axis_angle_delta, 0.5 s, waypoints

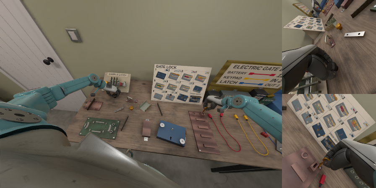R 629 -205 71, 0 0 -100, 83 55 0, 1, tips 15 37 124, 21 52 125, 4 54 125. L 462 460 32, 17 11 -98, -55 84 0, 34, tips 15 -21 125, 21 -69 126, 4 -70 125. Base. Camera 104 35 619, 59 30 -75, 45 -89 0

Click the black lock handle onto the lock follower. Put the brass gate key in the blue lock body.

right position: -0.7 0.4 4.3; rotation: -0.03 -0.05 -1.00 0.5; gripper: 0.0; thumb: 0.1 0.9 -0.3; index: 0.0 -0.7 -0.2; middle: 0.0 -0.4 -0.1
left position: -0.8 -2.6 3.6; rotation: -0.37 0.75 -0.55 0.9; gripper: 1.9; thumb: 0.1 -0.9 -0.1; index: 0.0 0.7 -0.1; middle: 0.0 0.4 -0.1
